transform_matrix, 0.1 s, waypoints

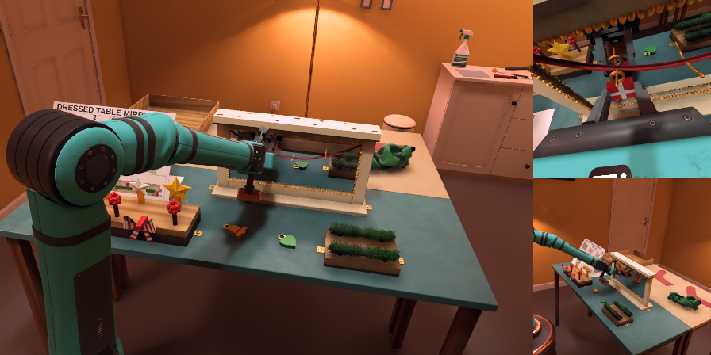R 797 -162 149, 87 4 -48, 5 -100 -1, 41. Base. Camera -316 -377 739, 85 14 -50, 19 -98 5
matrix: 0.482 0.046 0.875 0.797 0.017 -0.999 0.043 -0.162 0.876 -0.006 -0.483 0.149; gripper: 0.041
base: 0.000 0.000 0.000

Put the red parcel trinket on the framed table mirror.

matrix: 0.485 0.043 0.873 0.797 0.025 -0.999 0.036 -0.163 0.874 0.004 -0.486 0.149; gripper: 0.056
